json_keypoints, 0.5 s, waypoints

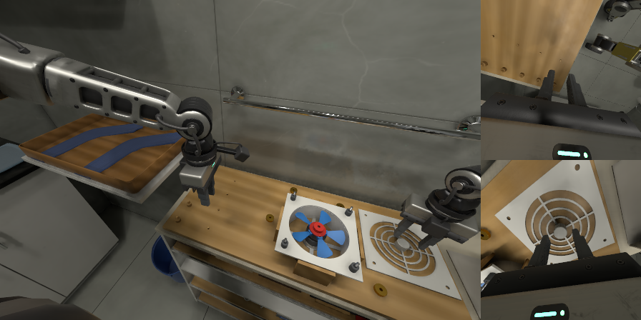R 501 -303 866, 0 0 -100, -31 -95 0, 42. L 370 208 970, 0 0 -100, -99 -12 0, 24. Base. Camera 120 29 1327, 73 27 -63, 35 -94 0
{"right": {"points": [501.0, -303.2, 986.0, 510.6, -273.3, 866.1, 491.0, -332.4, 865.9]}, "left": {"points": [370.0, 207.7, 1090.4, 347.7, 205.2, 970.5, 391.6, 210.4, 970.4]}, "base": [0.0, 0.0, 0.000]}

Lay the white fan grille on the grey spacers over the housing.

{"right": {"points": [500.7, -300.5, 956.9, 510.6, -271.1, 836.9, 490.9, -330.2, 837.0]}, "left": {"points": [370.0, 208.0, 1090.3, 347.7, 205.5, 970.4, 391.7, 210.7, 970.3]}}
